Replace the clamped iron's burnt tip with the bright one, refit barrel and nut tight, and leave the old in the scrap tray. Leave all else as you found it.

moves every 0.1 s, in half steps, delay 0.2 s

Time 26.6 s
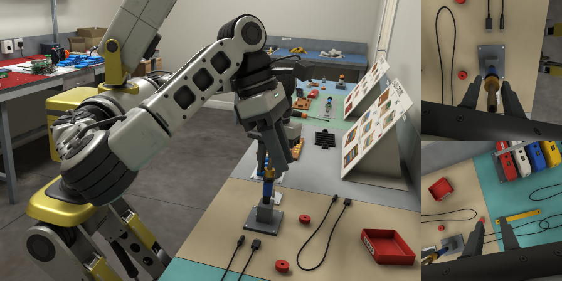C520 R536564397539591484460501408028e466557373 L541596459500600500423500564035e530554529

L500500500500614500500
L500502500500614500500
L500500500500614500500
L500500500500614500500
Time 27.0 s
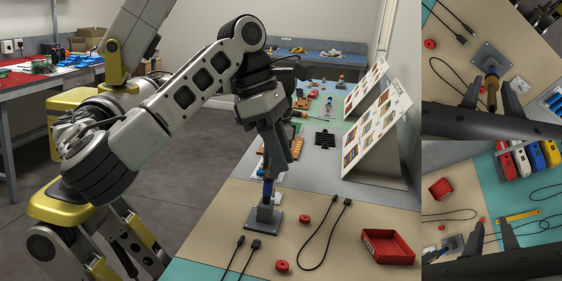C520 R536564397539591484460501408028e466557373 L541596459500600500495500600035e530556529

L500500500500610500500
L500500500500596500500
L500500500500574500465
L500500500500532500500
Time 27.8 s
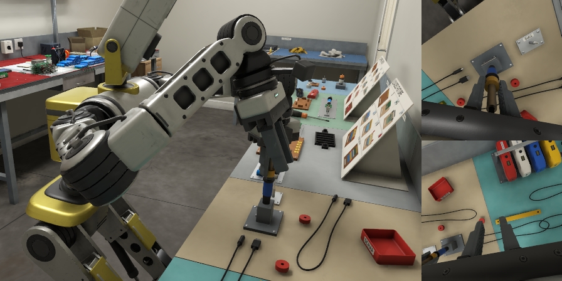C520 R536564397539591484460501408028e466557373 L541596459500600500586500551024e531558529

L500500500500386500500
L500500500500386500500e498488504
L500500500500386500500
L500500500500386500500
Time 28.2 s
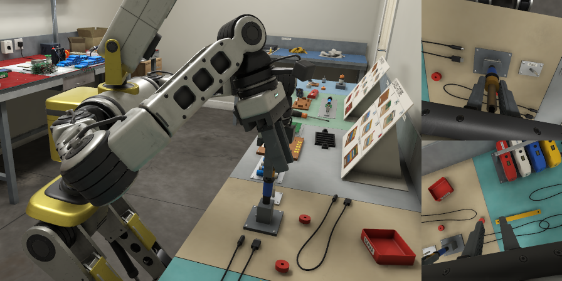C520 R536564397539591484460501408028e466557373 L541596459500600500529500596024e531557529

L500500500500386500500
L500500500500386500500
L500500500500386500500
L500500500500386500500
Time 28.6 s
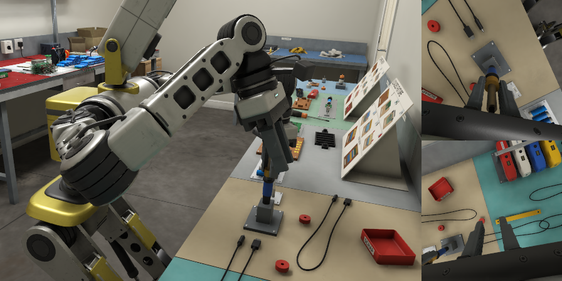C520 R536564397539591484460501408028e466557373 L541596459500600500449500586024e530554529

L500500500500386500500
L500500500500386500500
L502500499500386500500
L502500499500386500500
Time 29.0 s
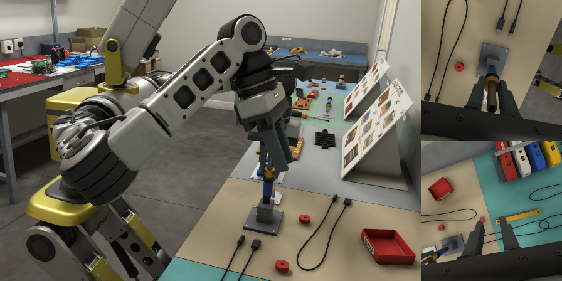C520 R536564397539591484460501408028e466557373 L541596459500600500402500521024e530553529

L502500499500386500500e494482500
L502500499500386500500
L502502499500386500500
L502502499500386500500
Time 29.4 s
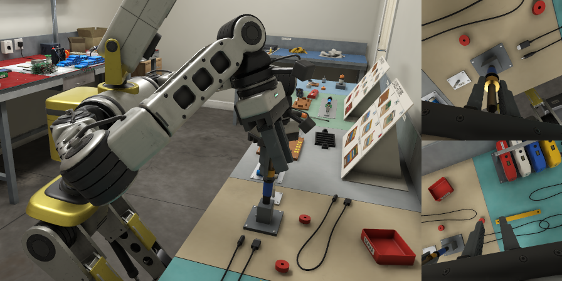C520 R536564397539591484460501408028e466557373 L541596459500600500419500442024e529550530

L502502499500388500500
L502502499500388500500
L502502499500386500500
L502502499500386500500
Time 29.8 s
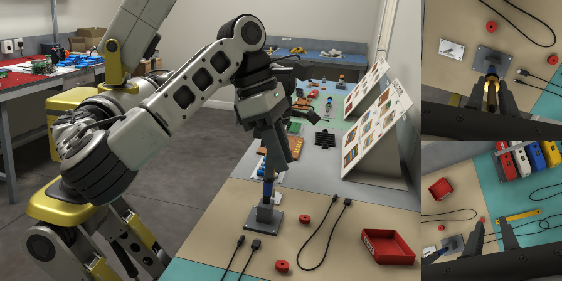C520 R536564397539591484460501408028e466557373 L541596459500600500488500401024e528547530

L502502499500386500500
L502502499500386500500
L500502500500388500500
L500502500500404500500
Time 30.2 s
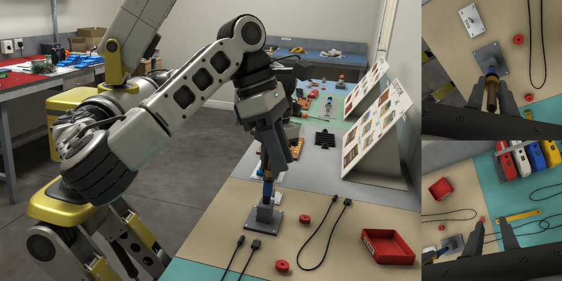C520 R536564397539591484460501408028e466557373 L541596459500600500565500424024e527544530

L500502500500426500500
L500502500500458500500
hold
L500502500500498500500
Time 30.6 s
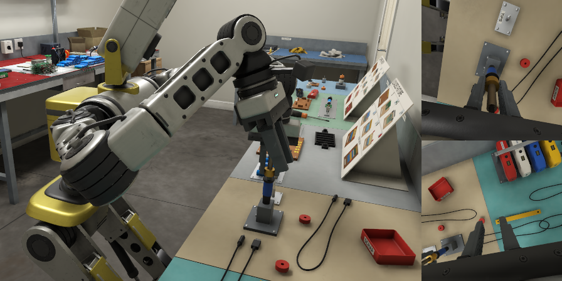C520 R536564397539591484460501408028e466557373 L541596459500600500598500483024e526541529

hold
L500502500500502500511
L500502500500512500500
L500502500500528500500
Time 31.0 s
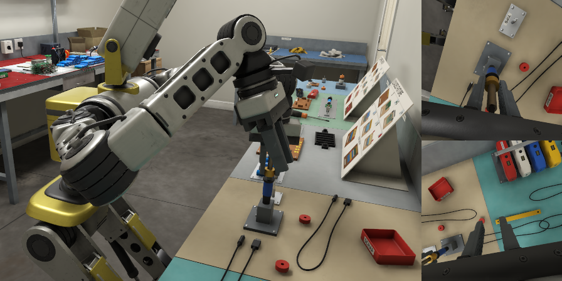C520 R536564397539591484460501408028e466557373 L541596459500600500599500490024e525541529

L500500500500562500500
L500498500500594500500
L500500500500608500500
L500500500500610500500
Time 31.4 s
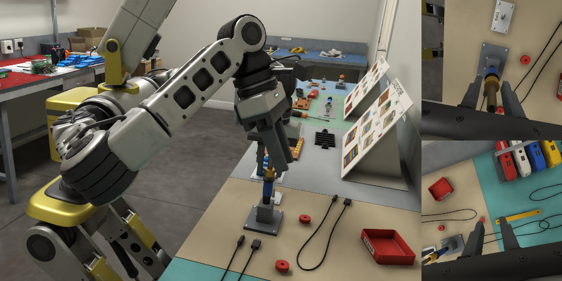C520 R536564397539591484460501408028e466557373 L541597459500600500591500459035e526542529

L500500500500612500500
L502500499500612500500
L500500500500612500500
L500500500500612500500
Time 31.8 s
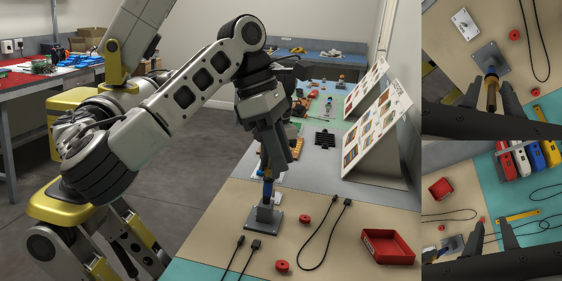C520 R536564397539591484460501408028e466557373 L541596459500600500533500406035e527545530

L500500500500612500500
L500500500500612500500
L500502500500612500500
L500500500500612500500
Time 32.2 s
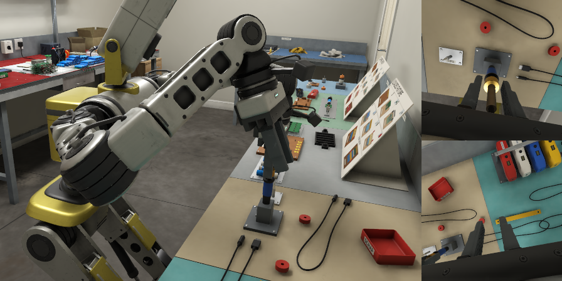C520 R536564397539591484460501408028e466557373 L541596459500600500454500411035e529549529

L500500500500612500500
L500500500500612500500
L500500500500612500500
L500500500500612500500
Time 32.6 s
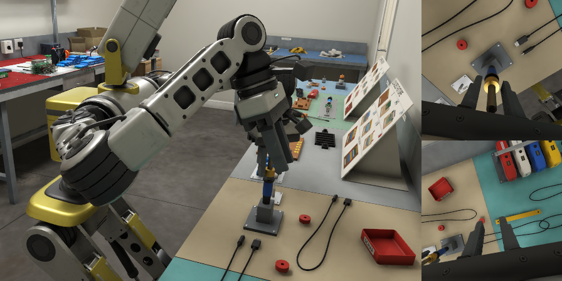C520 R536564397539591484460501408028e466557373 L541596459500600500404500473035e529551529

L500500500500612500500
L500500500500610500500
L500500500500610500500
L500500500501612502500
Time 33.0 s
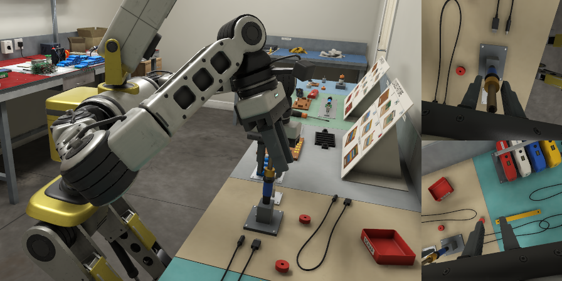C520 R536564397539591484460501408028e466557373 L541596459500600500414500552035e530553529

L500500500501612502500
L500500500500612500500
L500500500500612500500
L500500500500612500500
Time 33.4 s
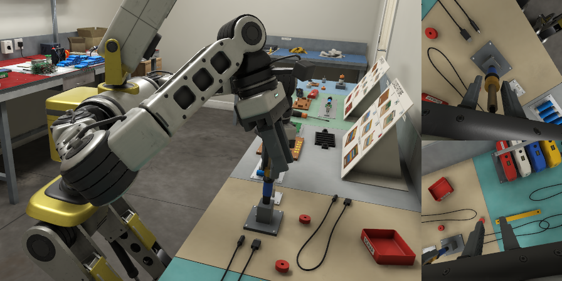C520 R536564397539591484460501408028e466557373 L541596459500600500478500598035e530555529

L500500500500612500500
L500500500500610500500
L500500500500594500500
L500500500500572500465
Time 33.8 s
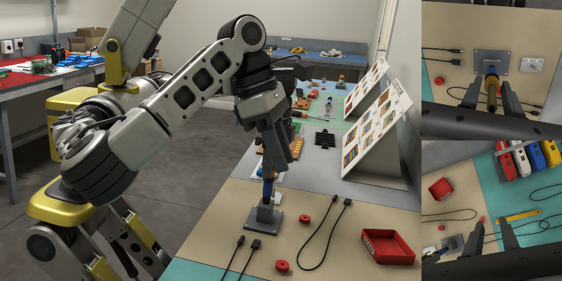C520 R536564397539591484460501408028e466557373 L541596459500600500556500583035e531557529

L500500500500532500500
L500500500500488500500
L500500500500440500500
L500500500500406500500
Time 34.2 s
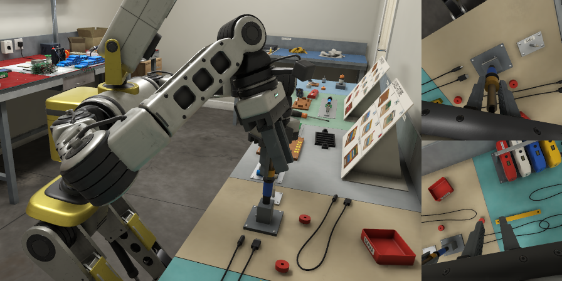C520 R536564397539591484460501408028e466557373 L541596459500600500584500555024e531558529

L500500500500388500500
L500500500500386500500
L500500500500386500500e497484503
L500500500500386500500
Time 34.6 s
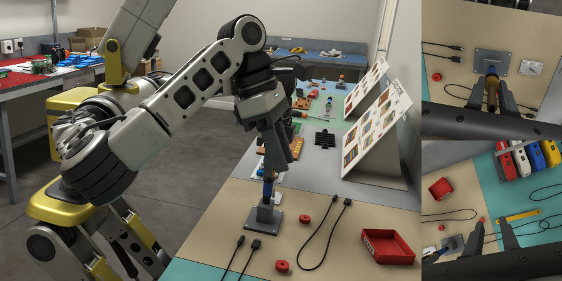C520 R536564397539591484460501408028e466557373 L541596459500600500531500595024e531557529

L500500500500386500500
L500500500500386500500
L500502500500386500500
L500502500500386500500
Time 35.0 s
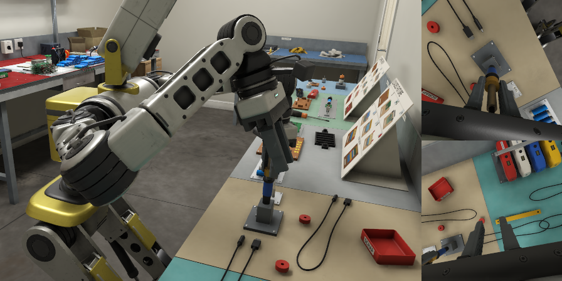C520 R536564397539591484460501408028e466557373 L541596459500600500451500587024e530554529

L500502500500384500500
L500502500500384500500
L502502499500386500500
L502502499500386500500
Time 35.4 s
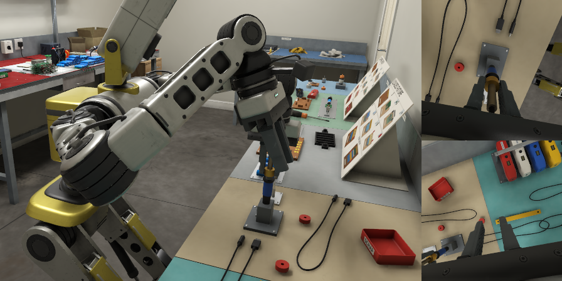C520 R536564397539591484460501408028e466557373 L541596459500600500402500521024e530552529

L502502499500386500500
L502502499500386500500
L502502499500386500500
L502502499500386500500
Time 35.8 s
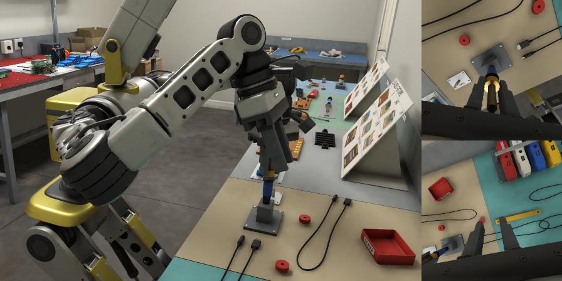C520 R536564397539591484460501408028e466557373 L541596459500600500418500443024e529550529

L502502499500386500500
L502502499500386500500
L502502499500384500500
L502502499500384500500
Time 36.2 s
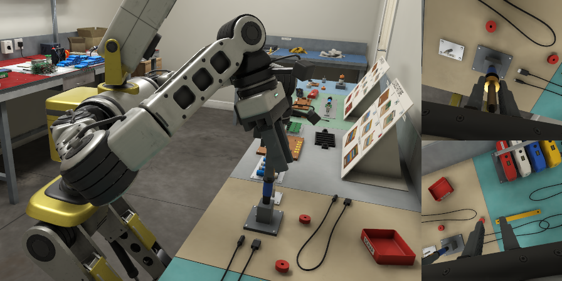C520 R536564397539591484460501408028e466557373 L541596459500600500487500401024e528548530

L502502499500386500500
L502502499500386500500
L502502499500386500500
L500502500500390500500
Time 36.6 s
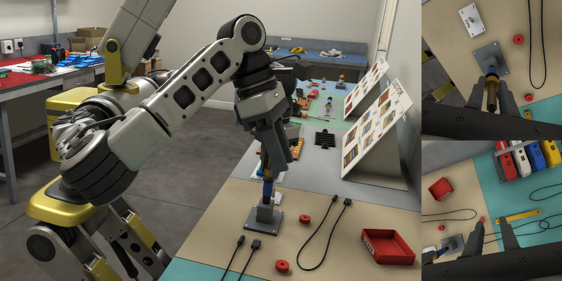C520 R536564397539591484460501408028e466557373 L541596459500600500565500424024e527545530

L500498500500416500500
L500496500500448500500
L500494500500476500500
L500496500500492500500
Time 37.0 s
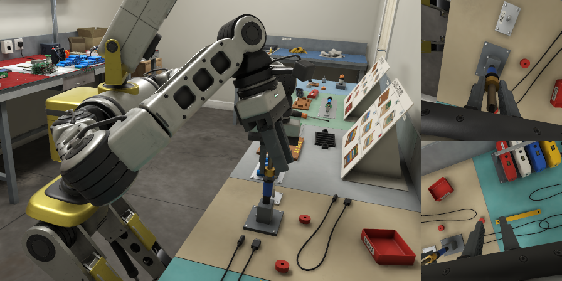C520 R536564397539591484460501408028e466557373 L541596459500600500598500482024e526542530

hold
hold
L500502500
L500506500500500500510
L500506500500500500509
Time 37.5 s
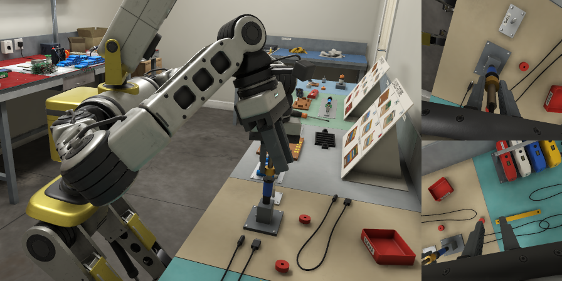C520 R536564397539591484460501408028e466557373 L541595459500600500599500489024e526541530

hold
hold
L500498500
L500488500
L500476500
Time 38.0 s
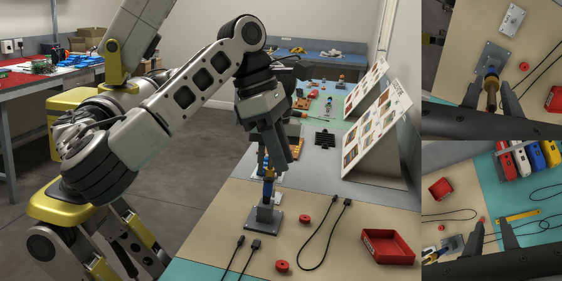C520 R536564397539591484460501408028e466557373 L541596459500600500599500489033e526541530

L500470500
L500472500
L500484500
L500494500
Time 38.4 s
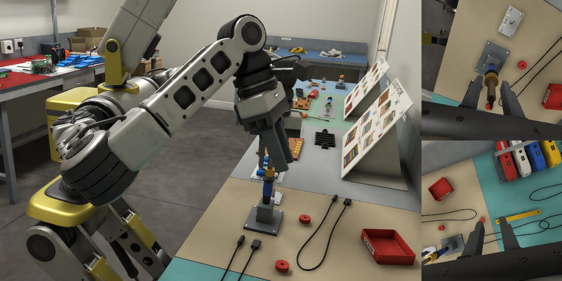C520 R536564397539591484460501408028e466557373 L541591459500600500599500489033e525540529

hold
L500500500500500500467
hold
hold
hold
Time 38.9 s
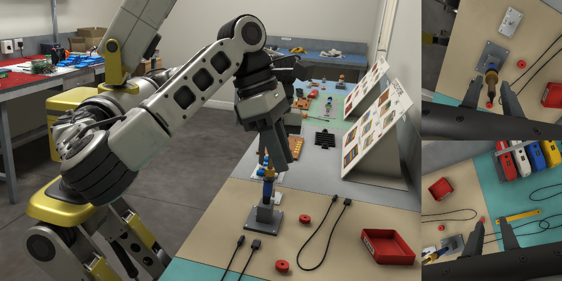C520 R536564397539591484460501408028e466557373 L541590459500600500599500489028e524539529

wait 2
L500496500
L500488500500504500500
L500468500500508500500
L500450500500514500500
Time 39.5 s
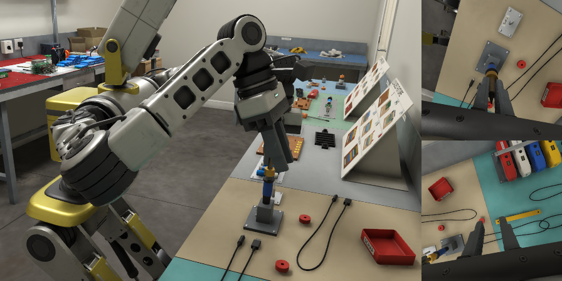C520 R536564397539591484460501408028e466557373 L541589459500600500599500489011e524539529

L500432500500518500500
L500424500500520500500
L499424498502520499500
L500428500502518499500
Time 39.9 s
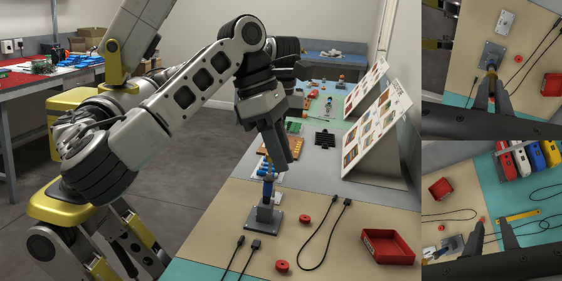C520 R536564397539591484460501408028e466557373 L541578459500600500598500478011e522536528

L505444509499514498500
L512462521499510496500
R501500504 L527482545499506493500
R499502511500498500500e494490500 L541494567498502488500
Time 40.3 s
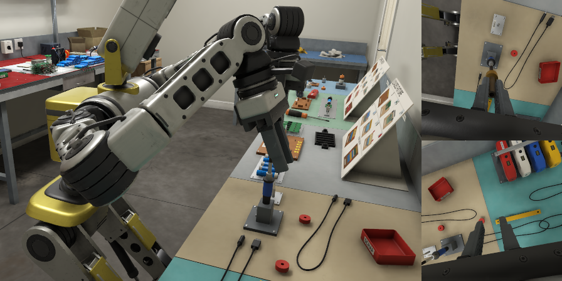C520 R536564397539591484460501408028e466557373 L542565460501600499594499467011e518531525

R501504536500494500500e497482503 L552500584497500484500
R500504562500492500500e502470509 L554498593496500483500
R499508587500488500500e513462515 L556498594497500484500e504496596
R498510601500486500500e526468522 L557498596497500484500
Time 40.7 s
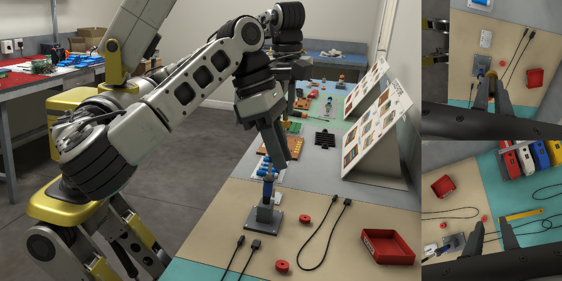C520 R536565402539591485463501407028e466555374 L551563475511599498593489465011e521529538

R499512608500484500500e540476529 L557500593497500481500
R500512609500484500500 L557500593497500481500
R500510609500484500500 L556498594496498483500
R500510609500484500500 L554498593496498483500
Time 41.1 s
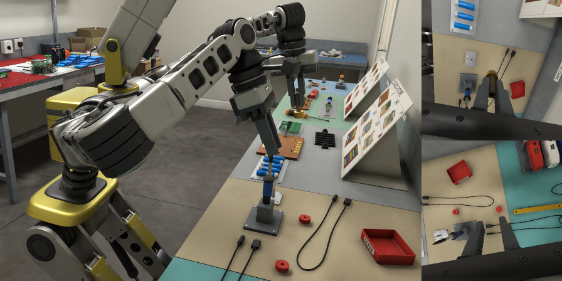C520 R536567424541591488472500404028e471549378 L563563495523597495591477465011e521529558

R500510609501484502500 L554498593499500483500
R499512605501486502500 L553498588499500483500
R501514588500488500500 L546498576498500486500
R505518569500490500500 L533498558498500488500
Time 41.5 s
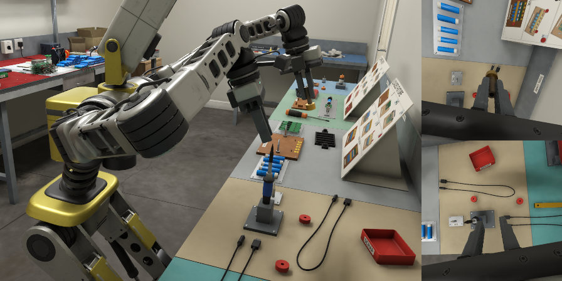C520 R535569447541591493484500401028e483545388 L574563515535593493587465466011e519533575

R512528539502494499500 L520498533
R516536516 L509500514
R520542502
R520546499
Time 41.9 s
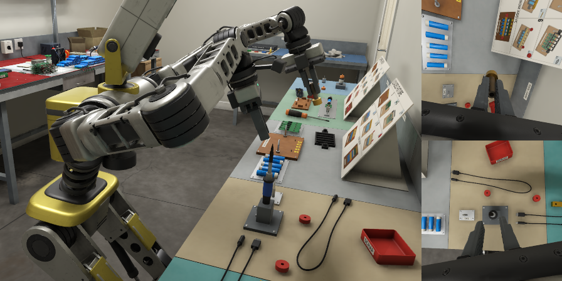C520 R537574459542591495489500401028e490544396 L580562526541591492585459467011e516537583

R519544497
R517538496
R513524497e500506497
R507514499
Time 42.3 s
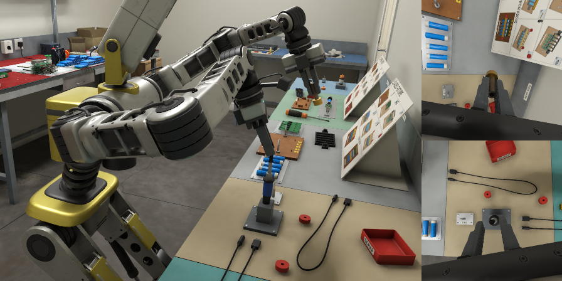C520 R541583459542591496489500401028e492549396 L581562526541591492585459467011e516537584

hold
hold
hold
hold
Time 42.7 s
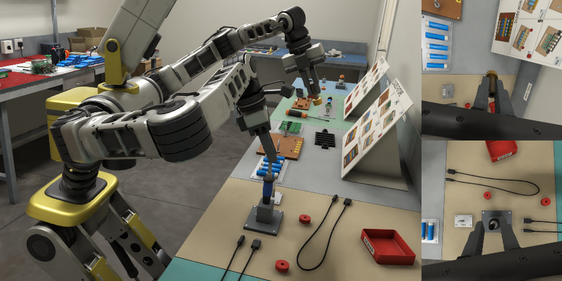C520 R542586459542590496489500401028e493550396 L581562526541591492585459467011e516537584

hold
R500500500500500500472
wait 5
R500496500
R500490500
R500474500
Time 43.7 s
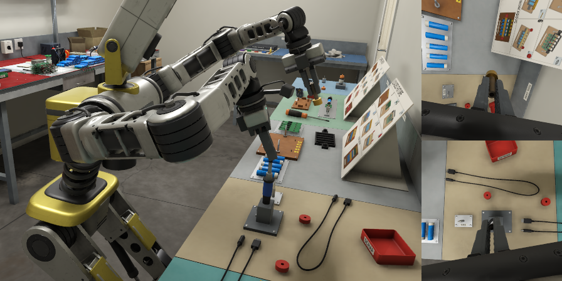C520 R542586459542590496489500401008e493550396 L581562526541591492585459467011e516537584

R500458500 L500498500499500498500
R500450500
R500446500
R503462497
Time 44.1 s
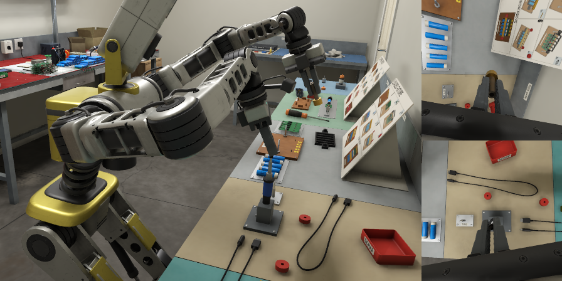C520 R542582459542591496489500401008e492548396 L581562525541591492585458467011e516537584

R513486494499498498500
R535514486499498496500
R559534477499498493500
R576548470499498490500
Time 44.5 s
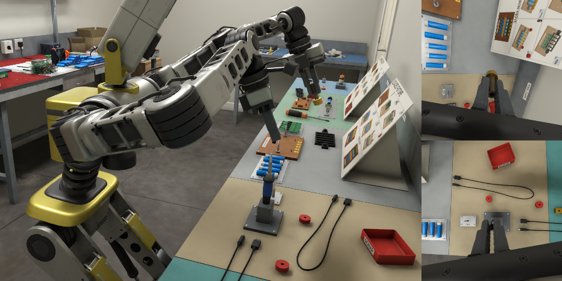C520 R544574458543590496490500401008e492545398 L581562526542590492585458467011e516537584

R585552468500498487500
R588554465500498487500
R590554464500498487500
R590556464498498486500
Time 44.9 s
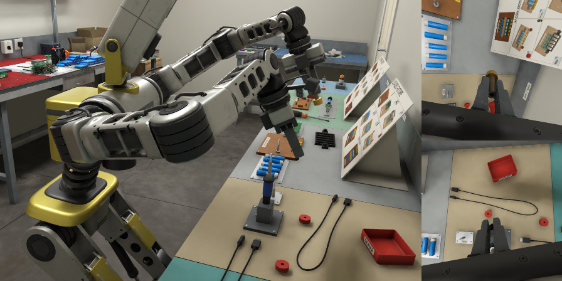C520 R558583453548587496491500400008e494552396 L581562526542590492585458467011e516537584

R588554465498498486500
R590554467500498487500
R591554465500498487500
R591554465498496486500
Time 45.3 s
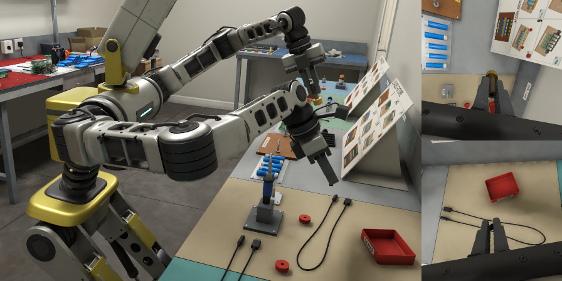C520 R577595445556583496493500400008e496560397 L581562526542590492585458467011e516537584

R588554465498496486500e519530526
R585552468500498487500
R578548471500498487500
R559540480
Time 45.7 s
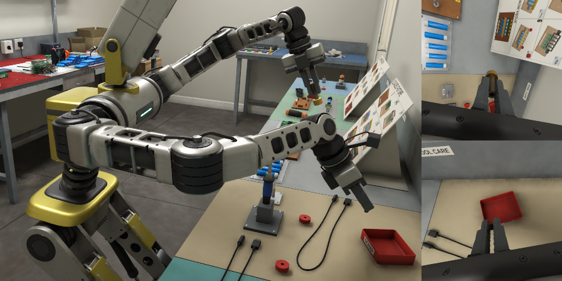C520 R596606438563578497495500400008e500568402 L581562526542590492585458467011e516537584

R537534488499500493500
R517532496
R504538499
R500536500
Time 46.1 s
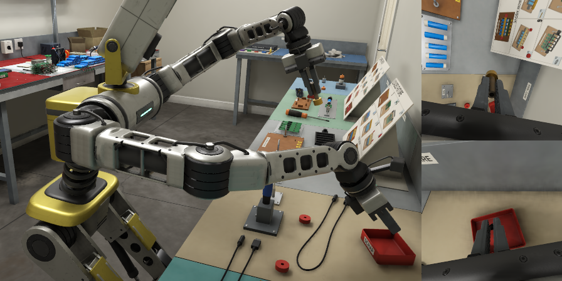C520 R609615433568573497496500400008e504573409 L581562526542591492585458467011e516537584

R498534501
R498524501
R501512502
R500504500
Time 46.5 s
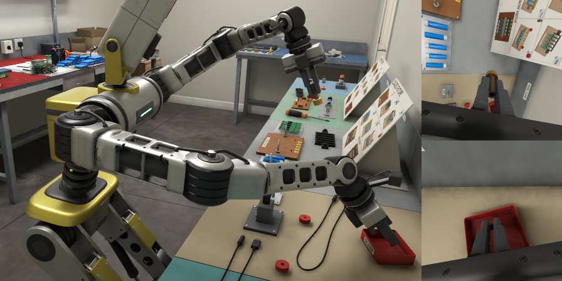C520 R610623433568573497496500400008e504577409 L581562526542591492585458467011e516537584

hold
hold
R500500500
R500500500500500500520
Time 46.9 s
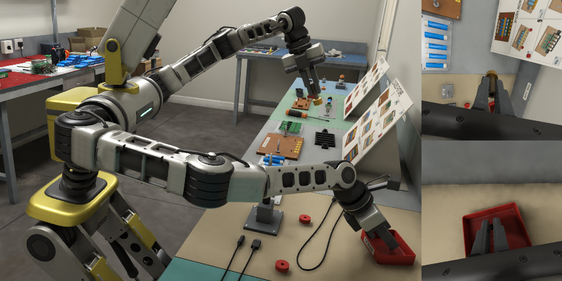C520 R610624433568573497496500400008e504578410 L581562526542591492585458467011e516537584

hold
hold
hold
hold
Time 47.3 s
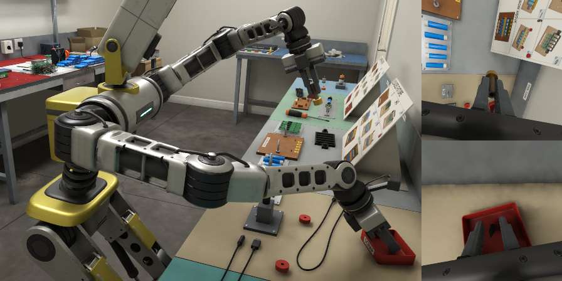C520 R610624433568573497496500400028e504578410 L581562526542591492585458467011e516537584

hold
hold
hold
R500496500
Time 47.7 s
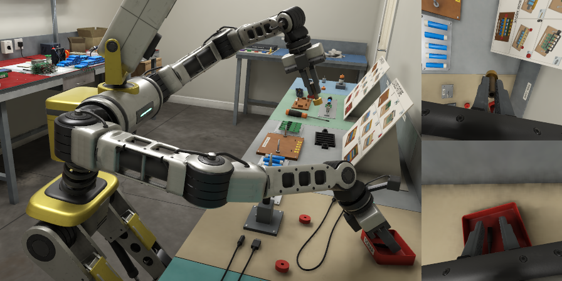C520 R610624433568573497496500400028e504578410 L581562526542591492585458467011e516537584

R498490501
R496476501
R493462501
R485444507500500503500
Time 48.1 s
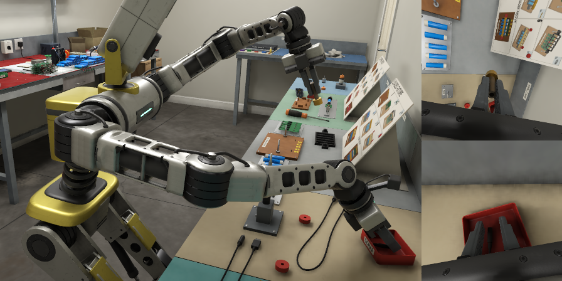C520 R609624433568573497496500400028e504578409 L581562526542591492585458467011e516537584

R477434516
R463430531501500504500
R449432545501502507500
R438432554501502510500
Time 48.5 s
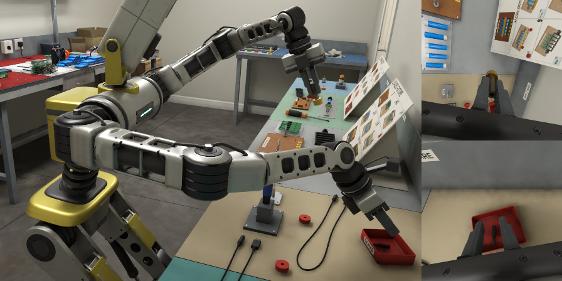C520 R606613435568574497496500400028e503572407 L581562526542591492585458467011e516537584

R434438561501502510500
R435452562502502512500
R438468563502502512500
R439484564502502512500
